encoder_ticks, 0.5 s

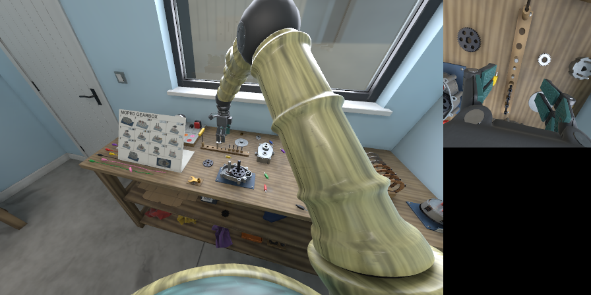R joints 131 -9 1 79 6 -52 120, 883 -116 114, 0 0 -100, 89 -45 0, 85. Torso joints 617. Base. Camera 136 -11 618, 78 -10 -62, -13 -99 0
3535,1951,2060,2942,2117,1457,3414,85,617,0,0,2048

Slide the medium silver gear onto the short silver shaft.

3401,1944,2041,2734,2114,1389,3430,85,618,0,0,2048
